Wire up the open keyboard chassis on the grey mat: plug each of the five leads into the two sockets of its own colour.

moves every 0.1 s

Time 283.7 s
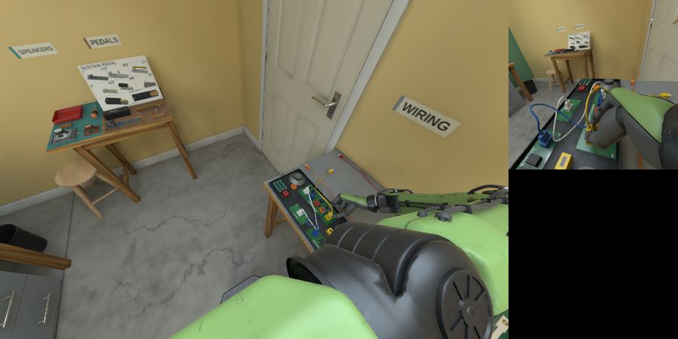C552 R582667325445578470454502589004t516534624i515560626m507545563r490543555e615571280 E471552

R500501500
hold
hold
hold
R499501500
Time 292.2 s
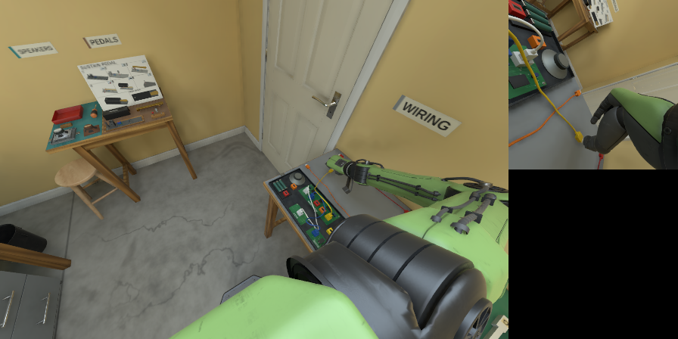C552 R598662380536584541438489577014t515526624i515567625m506544574r490540566e610580286 E471552

R500510513506509488500
R499509511503508490500
R500508510501508492500
R500507508499507493500
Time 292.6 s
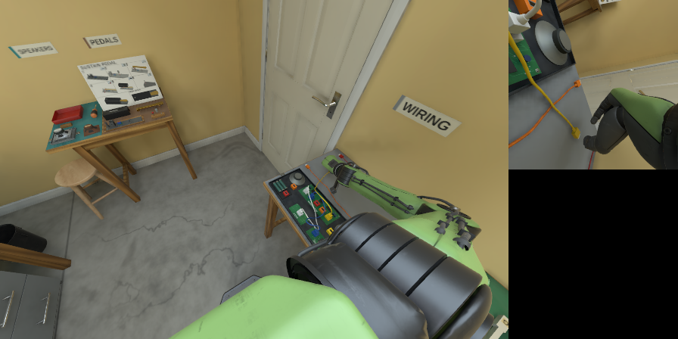C552 R599666385554575539447494584014t515526624i515567625m506544574r490540566e603595283 E471552

R500505506499505494500
R500503504499503496500
R500503502499502497500
hold
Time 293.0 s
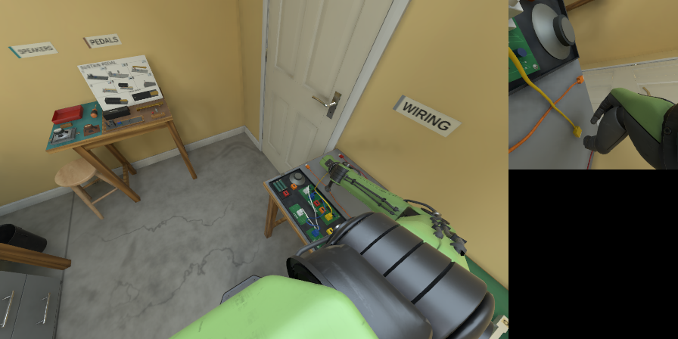C552 R599667386561572535451499587014t515526624i515567625m506544574r490540566e598601284 E471552

hold
hold
R502505501500501500500
R504510503
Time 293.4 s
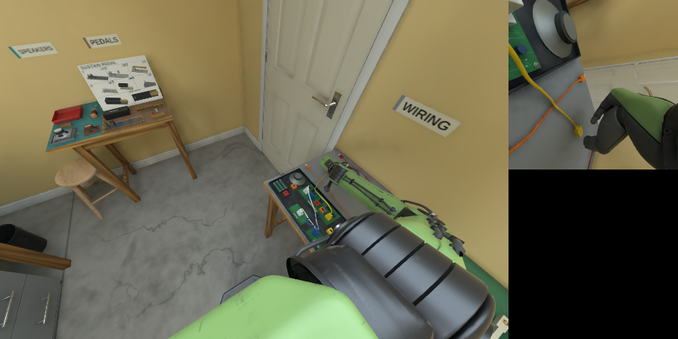C552 R599669387561572534452500588014t515526624i515567625m506544574r490540566e597602285 E471552

R504513503500501501500
R504513503
R503513502
R502511501
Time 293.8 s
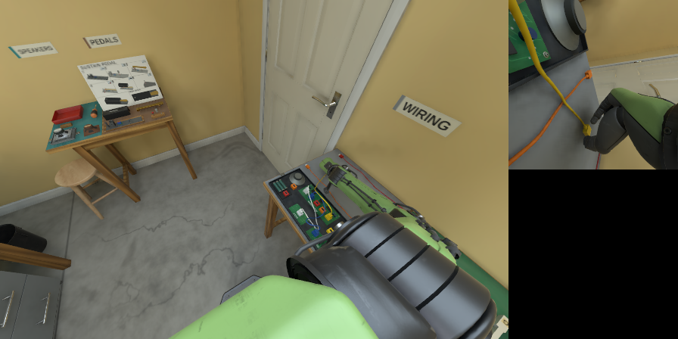C552 R601675388561572533452499588014t515526624i515567625m506544574r490540566e593606286 E471552

R500508501500500500500
R500504500
R500502500
Rt500504500i500496499
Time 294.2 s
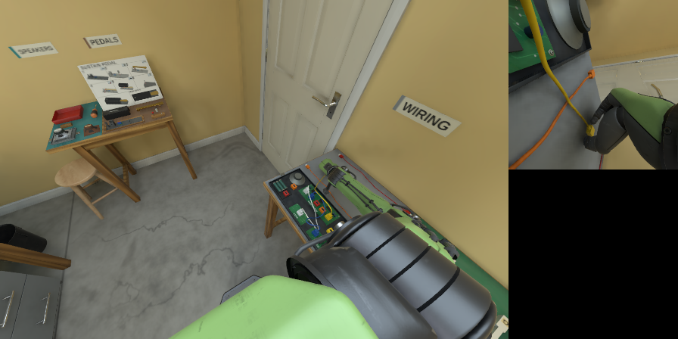C552 R601676388561572533452499588014t515526624i515567625m506544574r490540566e592607286 E471552

Rt501512498i501488497m500500497r500500498
Rt502520494i503479493r500500497
Rt503523492i504478492m500500497r500500497
Ri504480492m500500497r500500497
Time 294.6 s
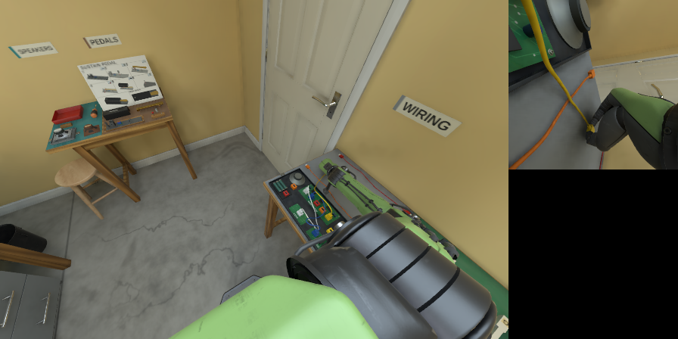C552 R601676388561572533452499588002t515535622i516560624m506544571r490540563e591607286 E471552

R500498499m500500497r500500497
R500496498i503479492m500500497r500500497
R500491499m500500497r500501497
R500487499t502512496i500486495m500500497r500501497
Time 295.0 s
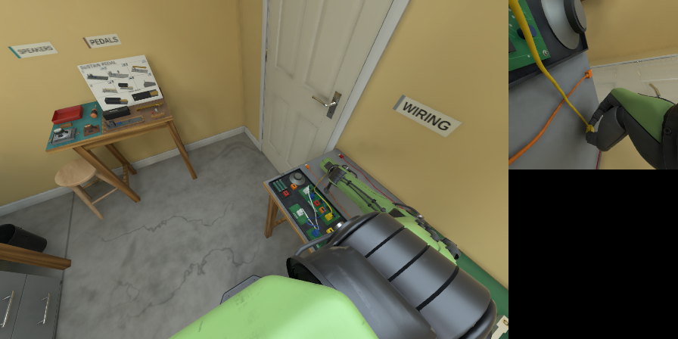C552 R601673388561572534452499588002t514535623i517560624m506544567r490541559e593606286 E471552

R499486499501500499500t502505499i499493498m500500497r500501497
R499488500m500500497r500501498
R500493500m500501498
Rt501510498i501491498m500501498r500501499
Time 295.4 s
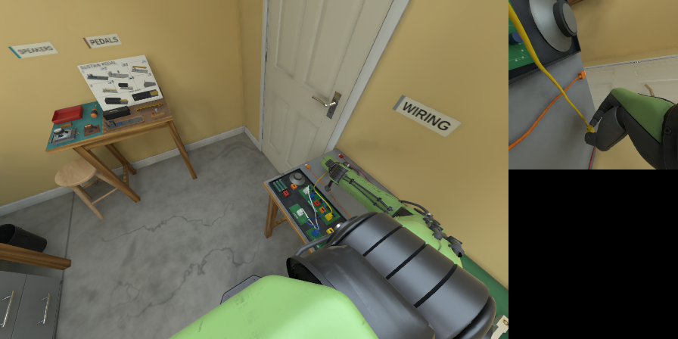C552 R601670388561571534452499588004t515533624i516560624m507544563r490542556e596603285 E471552

hold
hold
Ri502489496
R500499500
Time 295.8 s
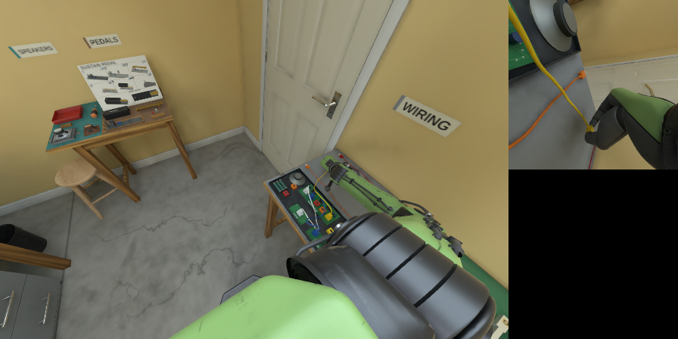C552 R601670388561571534452499588004t515533624i516560625m507545562r490543556e596603285 E471552

R500498498501497502500
R500496494502495504500
R499495491502493507500
R498494488501491509500
